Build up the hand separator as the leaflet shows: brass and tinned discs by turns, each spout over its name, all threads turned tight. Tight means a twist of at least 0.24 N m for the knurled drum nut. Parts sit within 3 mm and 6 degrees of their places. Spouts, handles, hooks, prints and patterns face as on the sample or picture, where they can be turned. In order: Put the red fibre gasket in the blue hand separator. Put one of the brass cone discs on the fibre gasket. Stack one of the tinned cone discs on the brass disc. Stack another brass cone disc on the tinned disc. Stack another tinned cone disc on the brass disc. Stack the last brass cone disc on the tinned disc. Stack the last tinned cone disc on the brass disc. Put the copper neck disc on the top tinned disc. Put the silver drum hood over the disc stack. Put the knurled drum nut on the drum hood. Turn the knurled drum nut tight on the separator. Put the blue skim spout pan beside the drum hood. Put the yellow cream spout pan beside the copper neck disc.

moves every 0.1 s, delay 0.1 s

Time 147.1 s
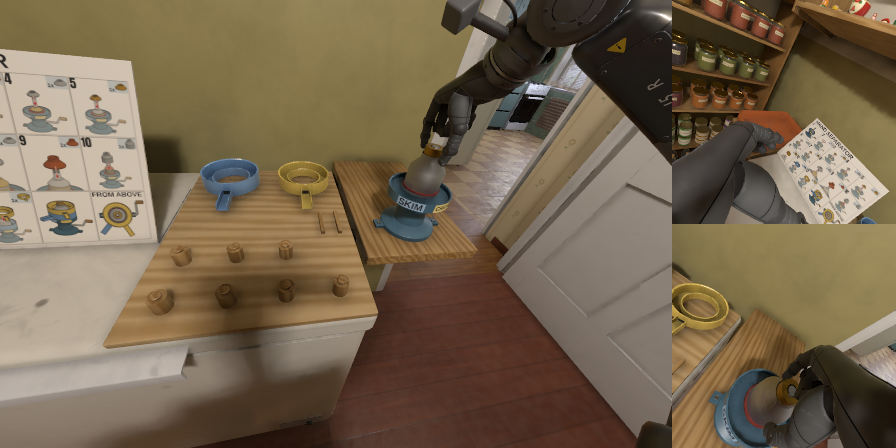C540 R547536351500600501488499599037t515513624i517586626m507544574r490540566l479539559e609526290 L407478229506546588600501493096t515512623i521394624m504394625r487393622l472396602e404519143 E480524

R525499490i498491500
R520499485i498486500
R510498483i500484499
R499498484i501488499
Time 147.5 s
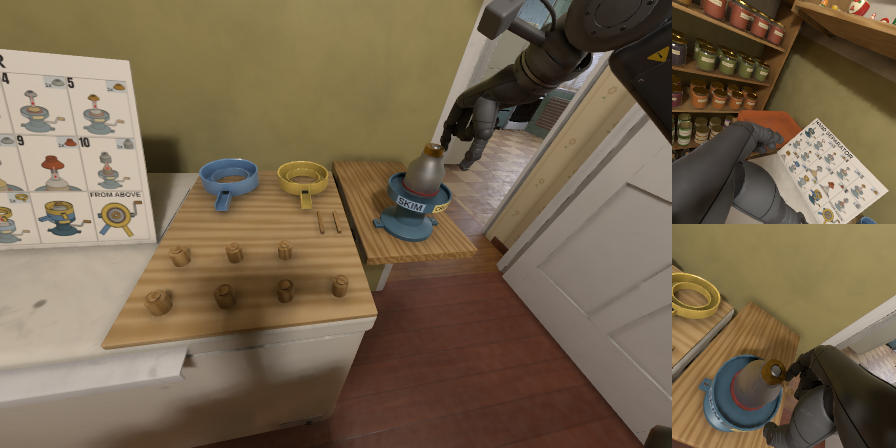C540 R555537348500600501489499599035t515513624i514581625m507544574r490540566l479539559e613529287 L407478228506546588600501493096t515512623i521394624m504394625r487393622l472396602e403519142 E480524

R489499489i500498500
R482500493i500504501
R477499499i500505501
R475499504i501506501e487488508
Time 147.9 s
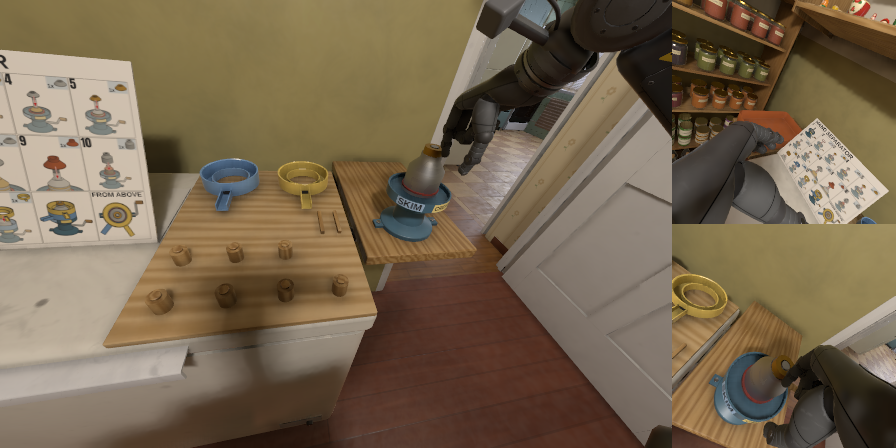C540 R551536344500600501489499599031t514513624i514574625m507544574r490540566l479539559e614529287 L407478229506546589600501493096t515512623i521394624m504394625r487393622l472396602e403519143 E480524

R476500511i501509501
R482501515i501512501
R491501517i500513500
R501501515
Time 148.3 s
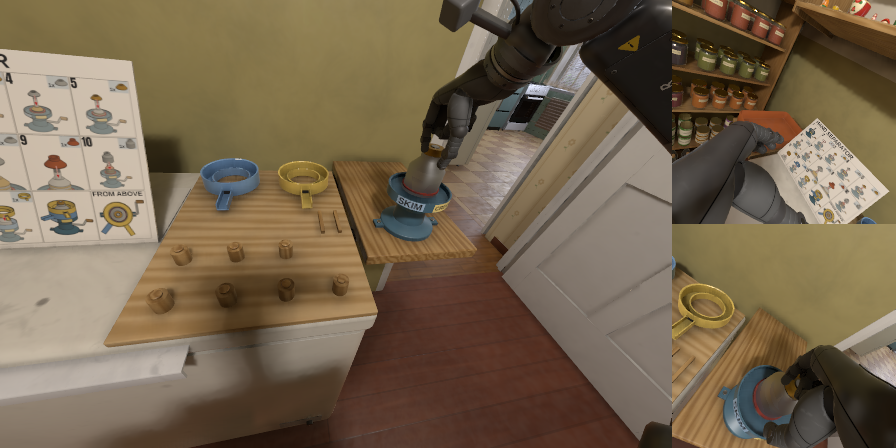C540 R543536348500600501489499599034t514513624i516581626m507544574r490540566l479539559e609525290 L407478228506546588600501493096t515512623i521394624m504394625r487393622l472396602e403519143 E480524

R511499509i500499500
R516498506i500496500
R513499511
R510500518i498496500
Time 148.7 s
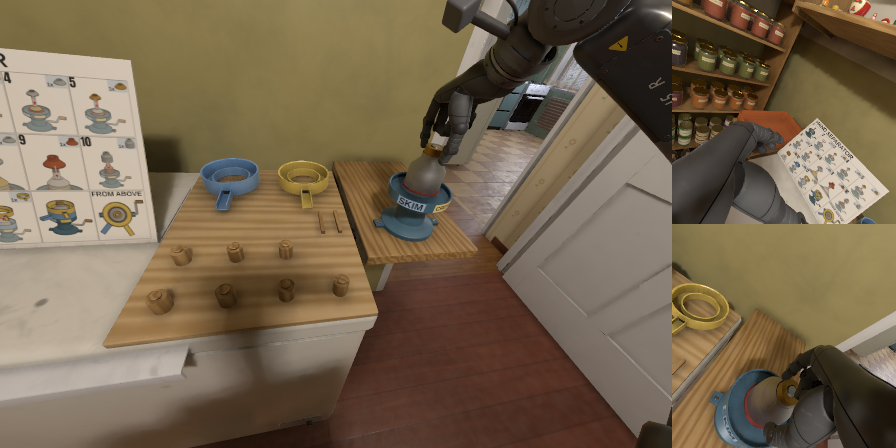C540 R546536351500600501488499599036t515513624i517584626m507544574r490540566l479539559e609525290 L407478228506546588600501493096t515512623i521394624m504394625r487393622l472396602e404519143 E480524

R505500515i498495500
Ri499498500
R500499501i500501500
Ri500501500
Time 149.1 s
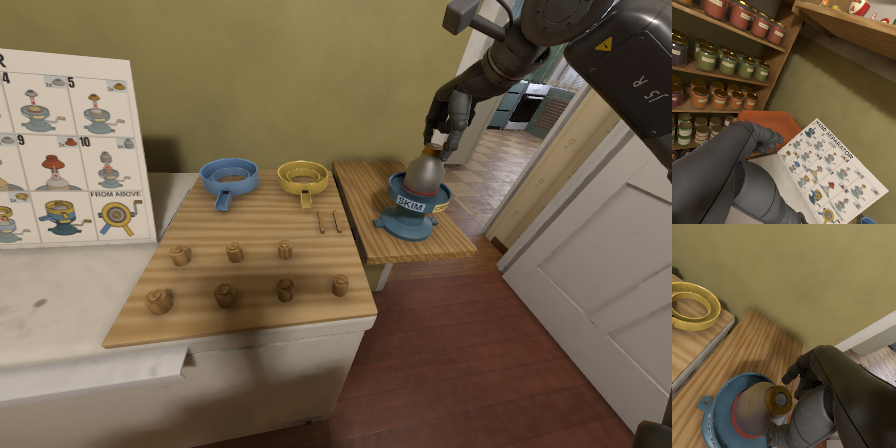C540 R548536356500600501488499599034t515513624i515579625m507544574r490540566l479539559e608526291 L407478228506546588600501493096t515512623i521394624m504394625r487393622l472396602e403519142 E480524

hold
Rt500505500i500495500
hold
Ri500495500
Rt500504500i500494500
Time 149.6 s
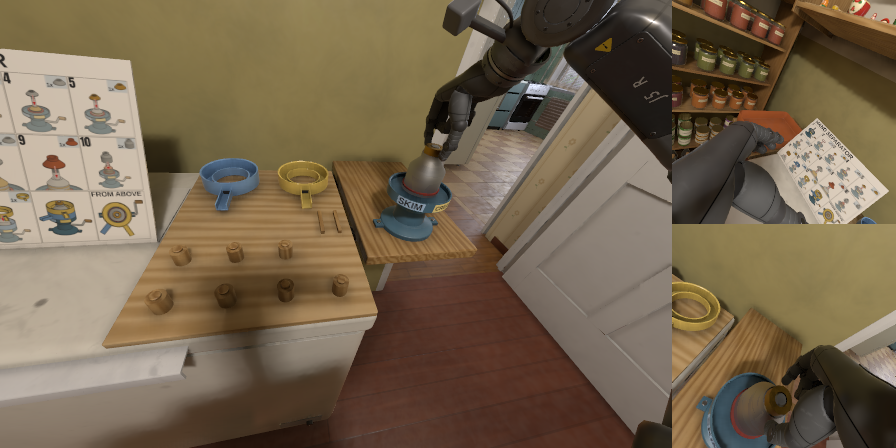C540 R548536356500600501489499599029t515516624i515577625m507544574r490540566l479539559e608526291 L407478228506546588600501493096t515512623i521394624m504394625r487393622l472396602e403519143 E480524

Rt500504500
Ri500494500
Rt500504500i500494500
Rt500504500i500499500
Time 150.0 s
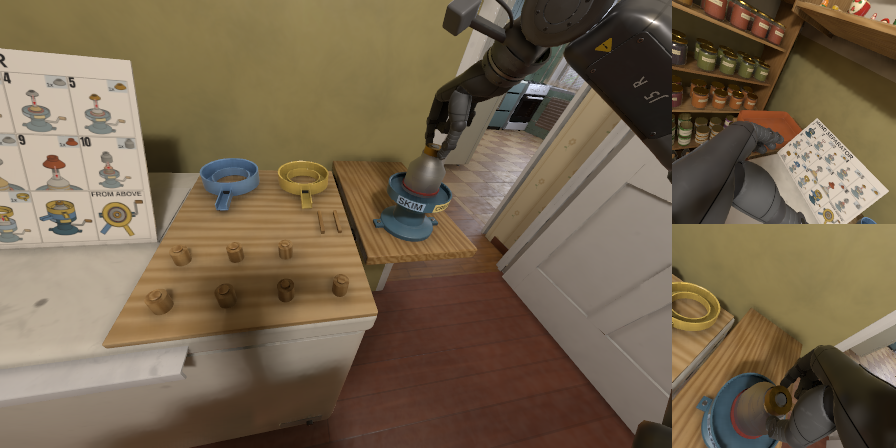C540 R548536356500600501489499599022t515520624i515572626m507544574r490540566l479539559e608526291 L407478228506546588600501493096t515512623i521394624m504394625r487393622l472396602e403519143 E480524

Rt500504500
Rt500504500
Rt501513497i502482496m500499499r500500499l500500499
Rt503528491i505467488m500500497r500500497l500500498
Rt505539483i508457479l501500497
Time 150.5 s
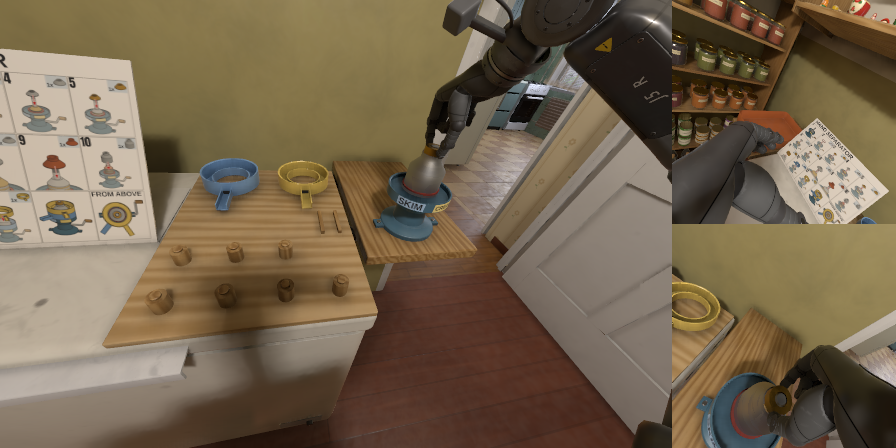C540 R548536356500600501489499599017t515525624i515570626m507544574r490540566l479539559e608526291 L407478228506546588600501493096t515512623i521394624m504394625r487393622l472396602e403519143 E480524

Ri508459480m500500497r500500497
Rt504539483i508459480m500500497r500500497l501501497
Rm500500497r500500497
Rm500500497r500500497l500500498
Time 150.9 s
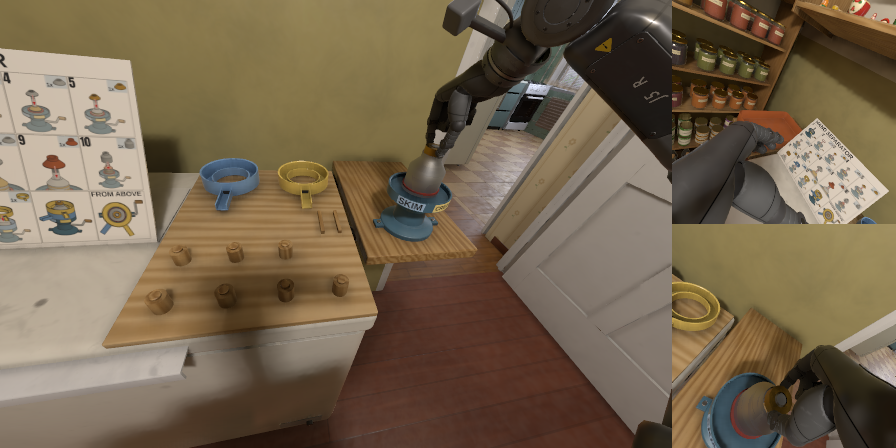C540 R548536356500600501489499599015t515526624i515569625m507544570r490540562l479540555e608526291 L407478228506546588600501493096t515512623i521394624m504394625r487393622l472396602e403519143 E480524

Rm500500497r500500497l500500498
hold
Rm500500497r500501498l500501498
hold
R499499499m500500497r500501498
hold
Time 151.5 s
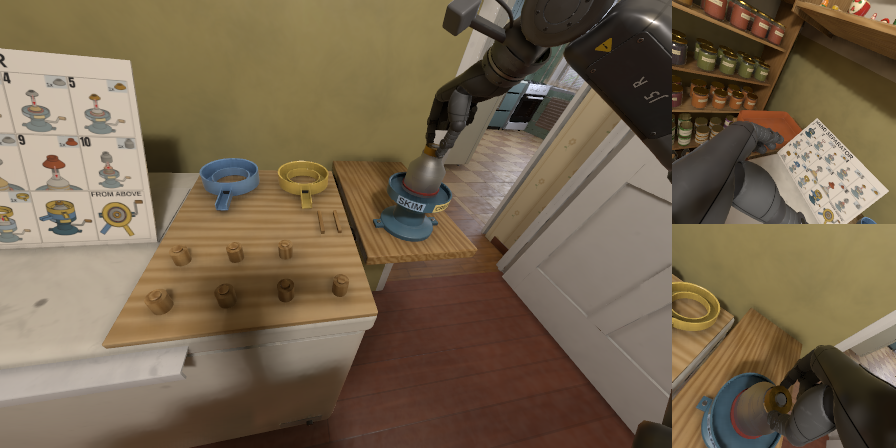C540 R548536356500600501489499599015t515526624i515569625m507544565r490541558l479541552e608526291 L407478228506546588600501493096t515512623i521394624m504394625r487393622l472396602e403519143 E480524

Rm500501498r499501499l500501499
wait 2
R499498499500508500500r500502499
R499498500501515500500
R499498500501520500500
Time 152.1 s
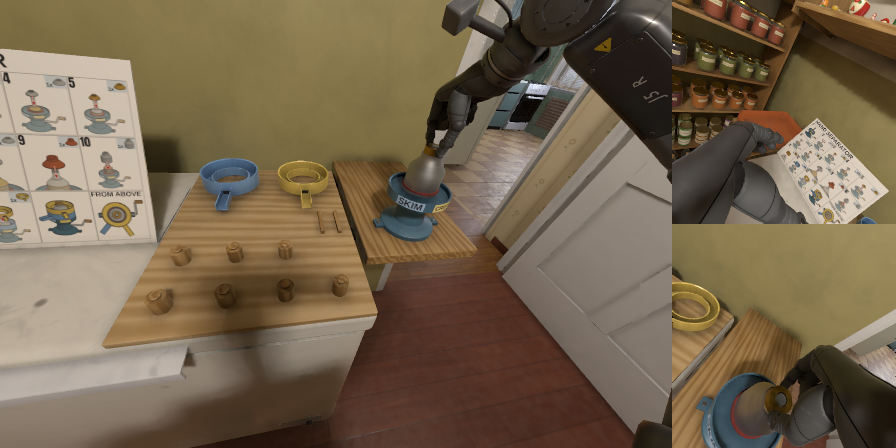C540 R548536356500600501491499600016t515526624i515569625m507545563r490542556l478542551e607526291 L407478228506546588600501493096t515512623i521394624m504394625r487393622l472396602e403519143 E480524

R499498500501521500500e491489502
R500498500500521500500
R500498500500521500500t511539483
R501498500500521500500
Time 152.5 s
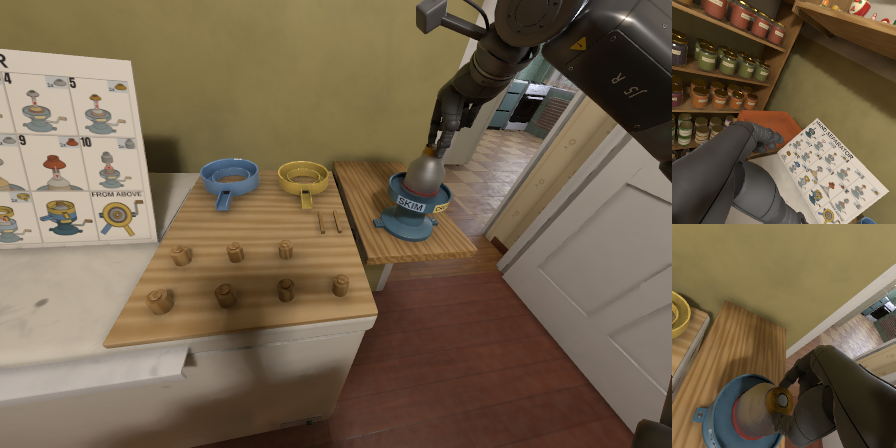C540 R548537356500600502518498598015t509526624i516568625m507545563r490543556l478542551e604522293 L407478228506546588600501493096t515512623i521394624m504394625r487393622l472396602e403519143 E480524

R501498499500520500500
R500498499500516500500
R501498499500511500500t514539483
R501498499500508500500
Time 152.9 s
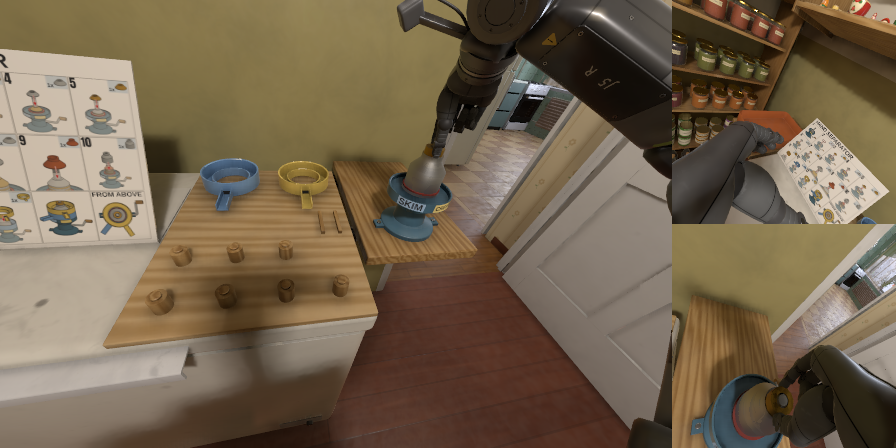C540 R548536356500600502542498591015t508527624i516568625m507545563r490543556l478542551e599519294 L407478229506546588600501493096t515512623i521394624m504394625r487393622l472396602e403519142 E480524

R501498499500508500500
R501498499500508500500t516539482
R501498499500507500500
R500498499500507500500
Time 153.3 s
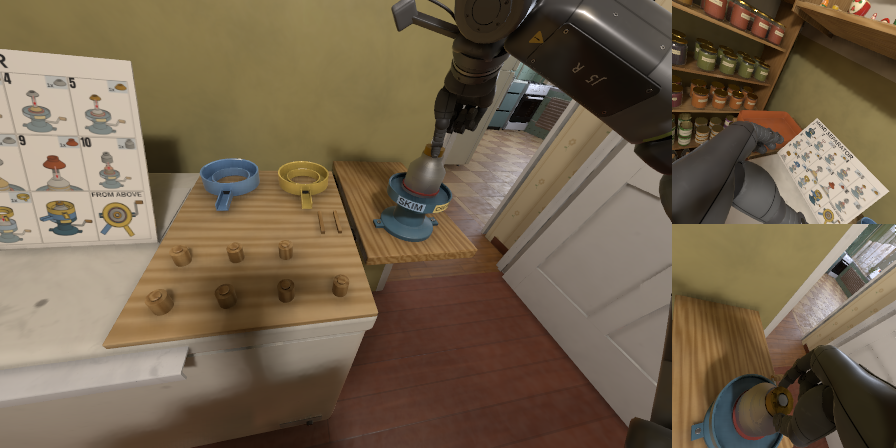C540 R548536356500600502551498586015t508527624i517568625m507545563r490543556l478542551e597518295 L407478229506546588600501493096t515512623i521394624m504394625r487393622l472396602e403519142 E480524

R500498499500508500500t517539482
R501499499500499500500
hold
hold
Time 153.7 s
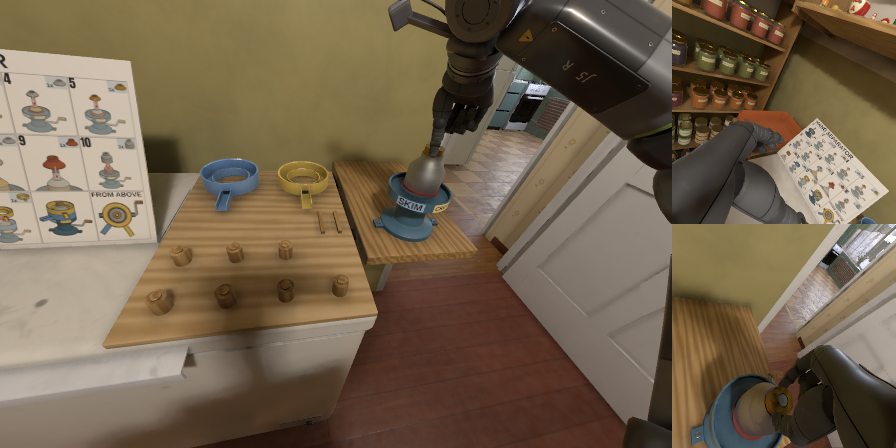C540 R548537357501600502556498583015t509526624i517568625m507545563r490543556l478542551e596518296 L407478229506546588600501493096t515512623i521394624m504394625r487393622l472396602e403519142 E480524

Rt516540481
hold
R500499500500502500500
R500499500500506500500
R500499500499511499500
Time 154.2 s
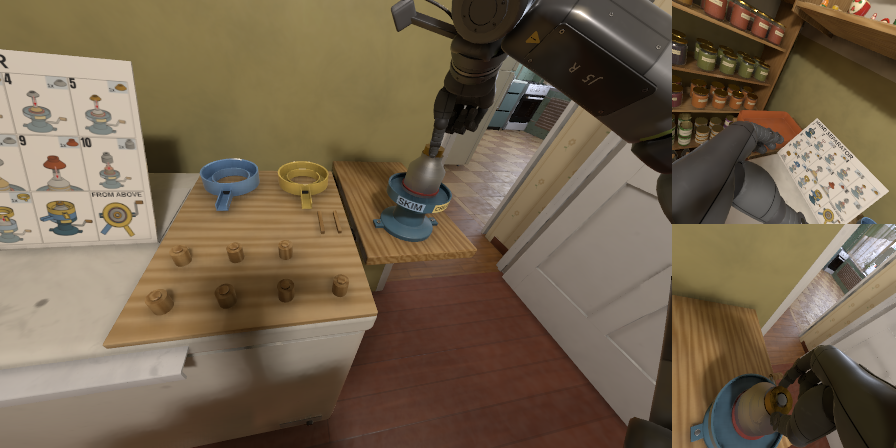C540 R548537357500600502553498585016t511526624i517569625m507545563r490543556l478542551e597518296 L407479229506546588600501493096t515512623i521394624m504394625r487393622l472396602e403519143 E480524

R500499500499514499500t517540481i507459481
R500499500500514500500e489490501
R500499499500496500500e503501499
R501499499i508460482
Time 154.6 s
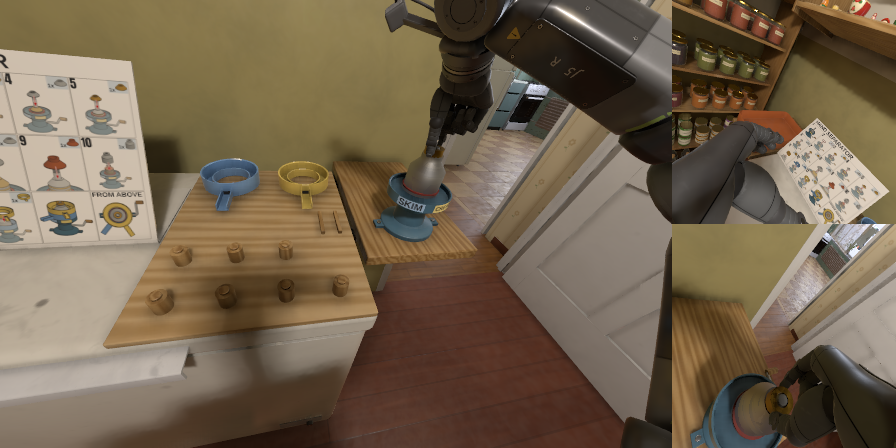C540 R548537357501600501565498576016t513526624i515569625m507545563r490543556l478542551e594516297 L407479229506546588600501493096t515512623i521394624m504394625r487393622l472396602e403519143 E480524

R501499499500494500500
hold
hold
R500500500t507525491i504474491
Rt501504499i500495499
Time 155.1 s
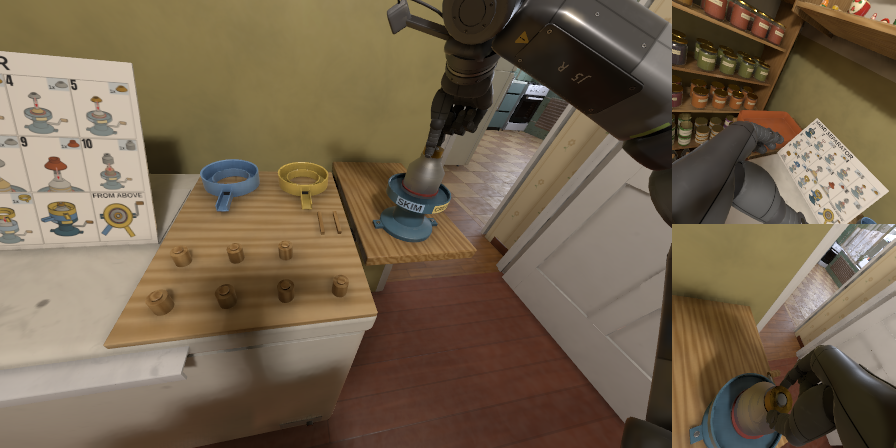C540 R548537357501600501558498582017t516525624i514569625m507545563r490543556l478542551e595518297 L407479229506546588600501493096t515512623i521394624m504394625r487393622l472396602e403519143 E480524

Rt500499500i500501500
R500499499t501499500i500502500
R500497499t501499500i500502500
R500494499t501498500i500502500
R498491500501500501500t500492500i500506500m500499503r500498502l500499501
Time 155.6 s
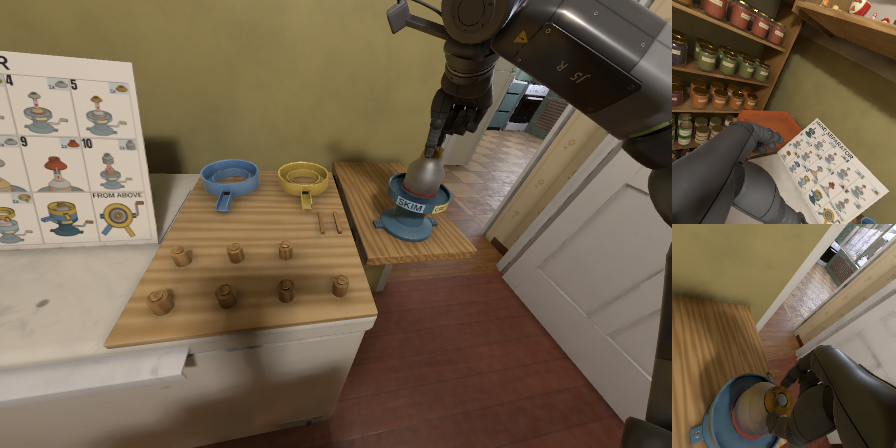C540 R548537357501600501559498581021t516523624i514572626m507545563r490543556l478542551e595517297 L407479229506546588600501493096t515512623i521394624m504394625r487393622l472396602e403519143 E480524

R494490501501499501500t500489500i501510500m500499506r500499504l500499503
R484493503501498503500t499492500i500508500r500497505l501497504
R472497506501496505500i500503500m500500506r500499506l501499505
R459504509502495507500m499500506
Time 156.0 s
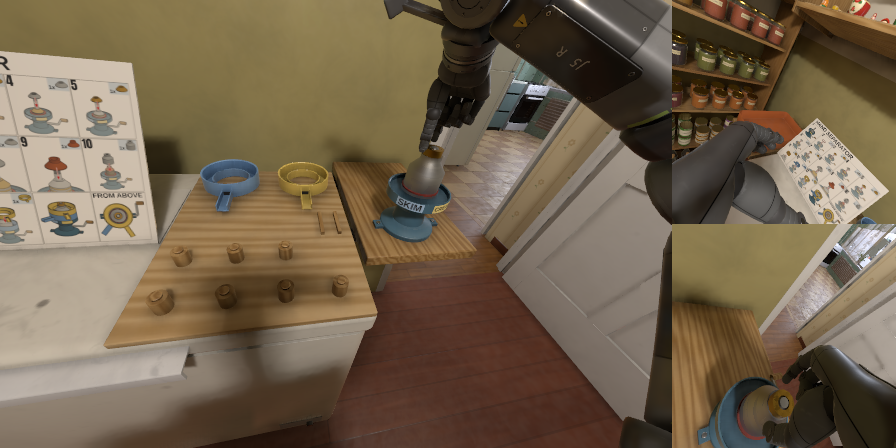C540 R544534358498600502557499582034t516513624i515581626m507544568r490540560l479539554e593516297 L407479229506546588600501493096t515512623i521394624m504394625r487393622l472396602e403519143 E480524

R450509511504493508500r500500504l500500503
R445513512504493509500m500500503
R444513512504492510500r500500502l500500502
R444513512503492510500m500500501
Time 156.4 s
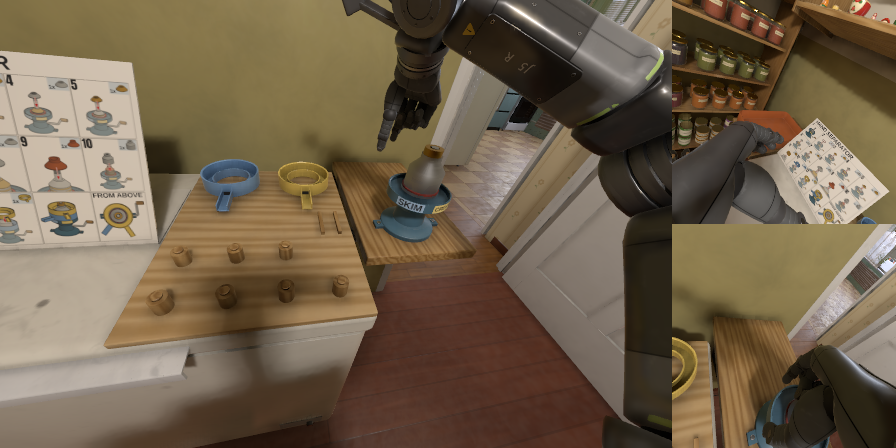C540 R521538363486599506549502587034t515513624i514580626m506544574r490540565l478539558e582517303 L407479229506546588600501493096t515512623i521394624m504394625r487393622l472396602e403519143 E480524

R445513512504492510500r500500501
R444514512504493510500
R445514512504493510500e473506510
R445513512504493510500
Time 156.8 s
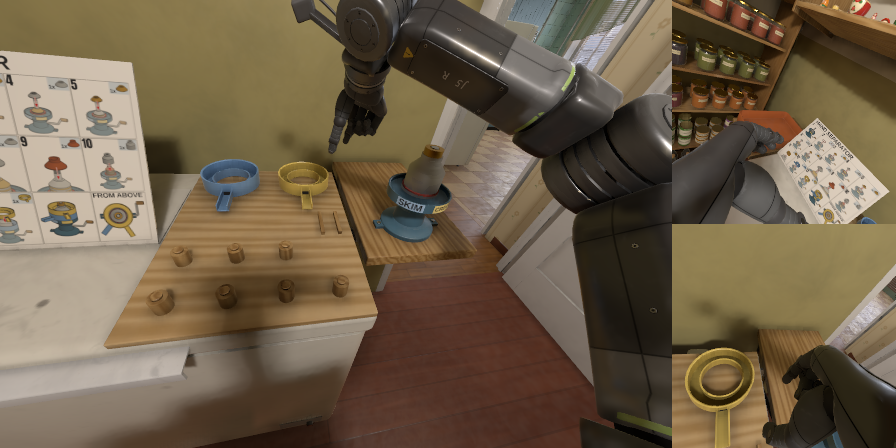C540 R502543367474596508541503591034t515513624i514580626m506544574r490540566l478539559e574519307 L407479229506546588600501493096t515512623i521394624m504394625r487393622l472396602e403519143 E480524

R445513513504492510500
R445513513504492510500
R445513513504492510500
R445513512504493510500
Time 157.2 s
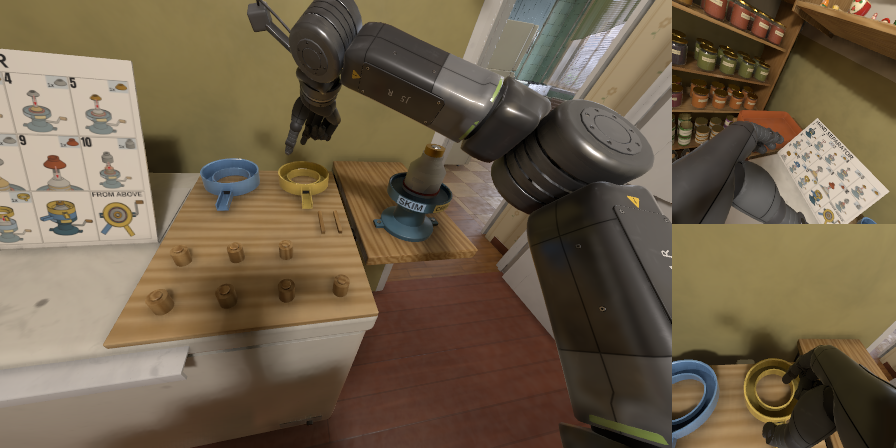C540 R479548372461592509530504595034t515513624i514580626m506544574r490540566l478539559e562522311 L407479229506546588600501493096t515512623i521394624m504394625r487393622l472396602e404519143 E480524

R445513512504493510500
R445513512504493510500
R446513513504493509500
R449514513504493509500
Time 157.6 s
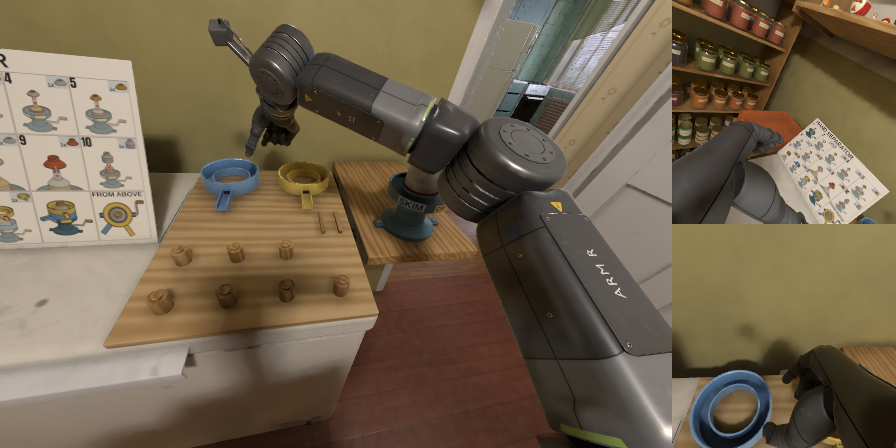C540 R457554377449586508520503598034t515513624i514580626m506544574r490540566l478539559e548528313 L407479228506546588600501493096t515512623i521394624m504394625r487393622l472396602e404519142 E480524

R454514512504494508500
R467514508503496507500
R481513504502497504500
R494508502
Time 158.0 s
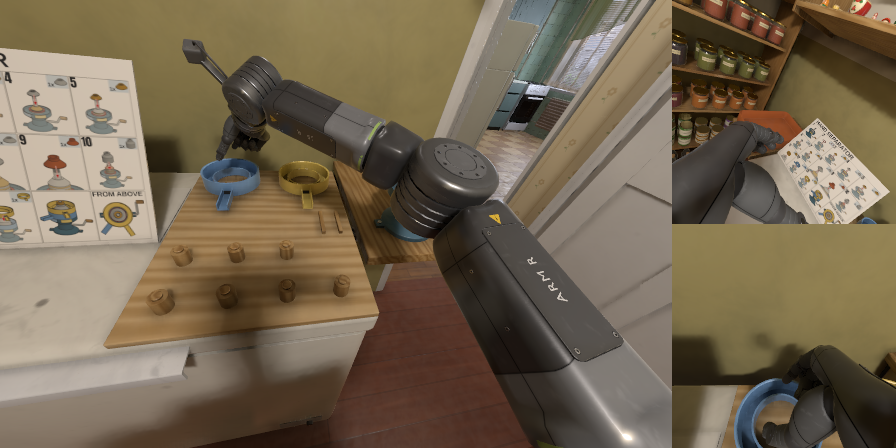C540 R440560381441581507513501599034t515513624i514580626m506544574r490540566l478539559e534535313 L407479228506546588600501493096t515512623i521394624m504394625r487393622l472396602e404519142 E480524

R500502501501500501500
hold
hold
hold
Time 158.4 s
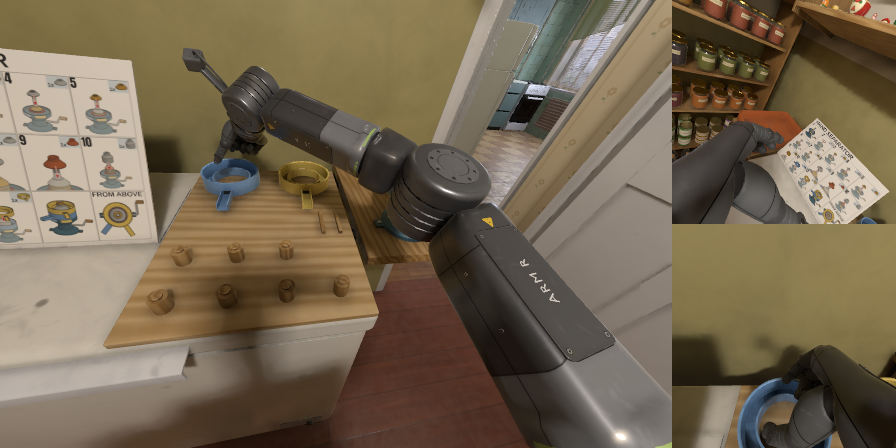C540 R439561381440580508512500599034t515513624i514580626m506544574r490540566l478539559e533537313 L407479228506546588600501493096t515512623i521394624m504394625r487393622l472396602e404518142 E480524

hold
hold
R503499500
hold
hold
R501498499
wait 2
Rt500499501i501503500m500500501
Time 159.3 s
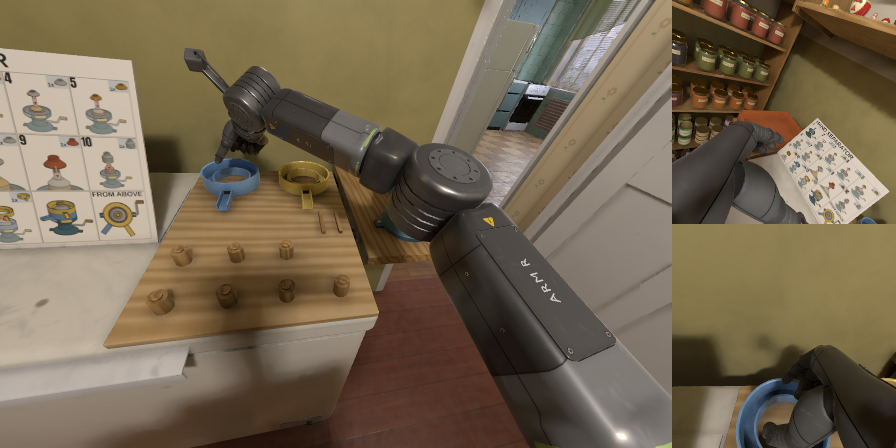C540 R439561381440580508512500599034t515513624i514580626m506544574r490540566l478539559e533537313 L407479228506546588600501493096t515512623i521394624m504394625r487393622l472396602e404519142 E480524

Rt500488501i501516498m499504513r500500506l500499502
Rt499471496i503532492m498525533r498507527l501498514
Rt499460487i505540485m498564537r496543547l497520540
Rt499465483i505533483m499578520r496576537l493562539
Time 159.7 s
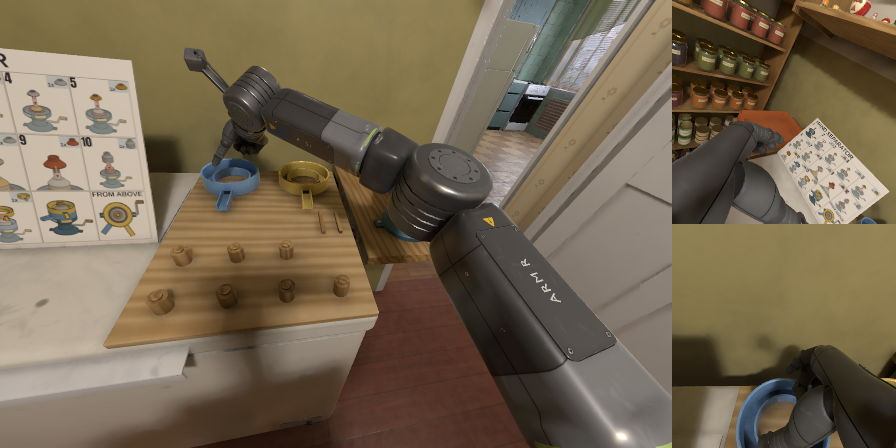C540 R439561381440580508512500599071t515494624i516603622m505556599r487541584l479537568e533537313 L407479228506546588600501493096t515512623i521394624m504394625r487393622l472396602e404519142 E480524

Rt499478485i504519488m500558502r500577513l488583510
Rt501490491r499547494l493564488
Rm500511495r501517493l498531480
Rr500510494
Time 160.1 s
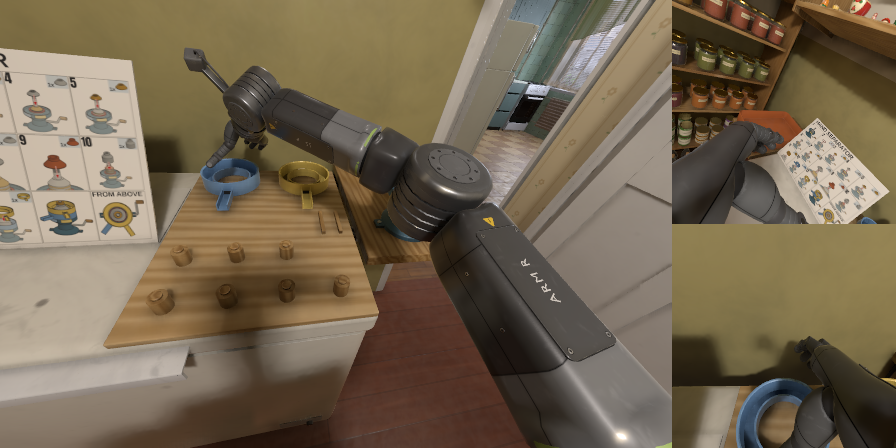C540 R439561381440580508512500599096t515464607i521629607m504626610r488623609l469621588e533537313 L407479228506546588600501493096t515512623i521394624m504394625r487393622l472396602e404519142 E480524

R501502498l501504495
R501506497500499500500
R501513496
R501517496500498500500
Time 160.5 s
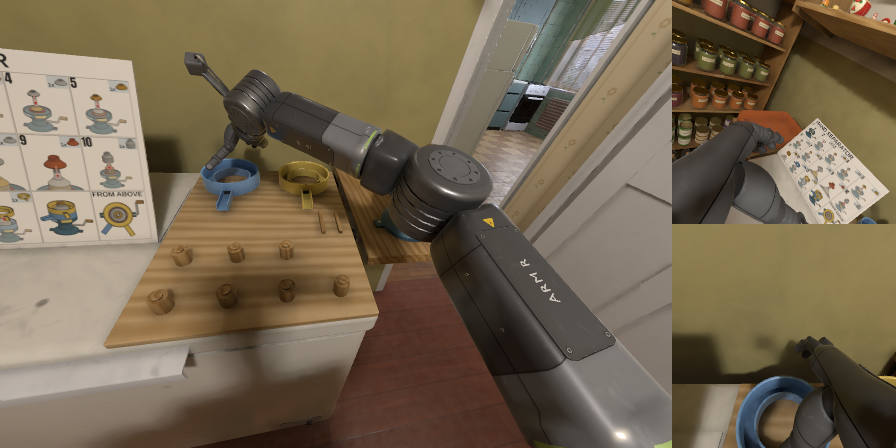C540 R439563381440580507512500599096t515464607i521629607m504630608r488630604l469625583e534537313 L407479228506546588600501493096t515512623i521394624m504394625r487393622l472396602e404519142 E480524

R501519497
R501518498
R501516499
R501514499
